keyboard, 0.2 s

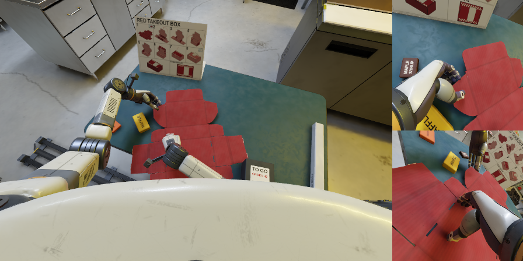R -124 691 260, 0 100 1, -37 -2 93, 89, tips 11 -8 123, 21 98 125, 4 95 124, -12 99 122, -28 99 105. L -210 656 499, 67 65 -36, -5 -44 -90, 30, tips 15 -24 124, 21 -68 125, 3 -70 125, -12 -71 122, -27 -72 109. Base. Head 0 62. Camera 1456, 0 88 47, 100 0 0

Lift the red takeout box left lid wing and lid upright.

R> x3 L> d1 s2 k1 q8 x15 index 0 -1 0
